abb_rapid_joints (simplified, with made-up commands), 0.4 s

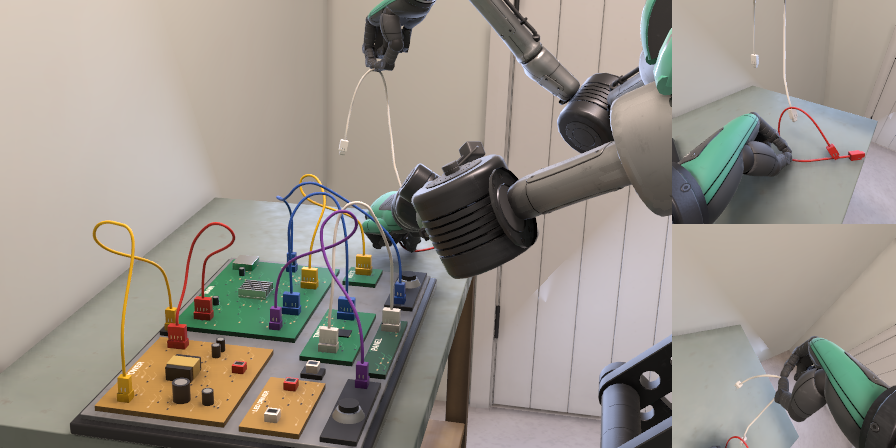R joints 38 45 5 109 22 -110 52, 511 -445 248, 14 10 -99, 61 -80 0, 0, tips 18 38 107, 19 51 108, 7 44 66, -10 42 59, -22 41 53. L joints 66 -12 -94 62 29 -27 78, 433 -343 15, -13 -55 -83, -85 49 -20, 0, tips 15 -45 123, 17 -54 126, 7 -45 63, -10 -43 56, -22 -42 51. Torso joints 249. Base. Camera 183 1012 514, 25 -91 -32, -97 -26 0
T_ROB_R: MoveAbsJ [38.3,44.6,4.6,109.2,22.5,-109.8,52.1], v10, fine, tool0;
T_ROB_R: g_MoveTo 0.0;
T_ROB_R: Set_thumb [17.5,38.0,106.7];
T_ROB_R: Set_index [19.0,51.4,108.5];
T_ROB_R: Set_middle [6.8,44.3,65.7];
T_ROB_R: Set_ring [-10.1,42.1,58.7];
T_ROB_R: Set_little [-21.6,40.8,53.3];
T_ROB_L: MoveAbsJ [66.4,-12.0,-93.8,62.1,29.1,-27.0,78.0], v10, fine, tool0;
T_ROB_L: g_MoveTo 0.0;
T_ROB_L: Set_thumb [14.6,-45.0,123.4];
T_ROB_L: Set_index [17.3,-53.8,125.7];
T_ROB_L: Set_middle [6.6,-44.7,62.9];
T_ROB_L: Set_ring [-9.9,-42.9,55.8];
T_ROB_L: Set_little [-22.2,-41.6,51.2];
Set_torso [248.5];
Set_base [0.0,0.0,0.0];

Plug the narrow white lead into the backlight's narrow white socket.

T_ROB_R: MoveAbsJ [40.0,45.4,5.2,107.1,24.6,-108.7,48.6], v40, fine, tool0;
T_ROB_R: Set_thumb [17.6,42.1,104.7];
T_ROB_R: Set_index [19.8,47.1,105.5];
T_ROB_R: Set_middle [6.8,44.3,65.9];
T_ROB_R: Set_ring [-10.2,42.1,58.7];
T_ROB_R: Set_little [-20.8,40.7,53.3];
T_ROB_L: MoveAbsJ [66.2,-12.3,-94.0,61.4,29.2,-26.8,77.8], v10, fine, tool0;
T_ROB_L: g_MoveTo 0.2;
T_ROB_L: Set_thumb [16.3,-56.1,119.1];
T_ROB_L: Set_index [19.4,-38.8,119.9];
T_ROB_L: Set_middle [6.6,-44.7,63.2];
T_ROB_L: Set_ring [-9.9,-42.8,55.9];
T_ROB_L: Set_little [-21.7,-42.0,51.5];
Set_base [0.0,0.1,0.0];
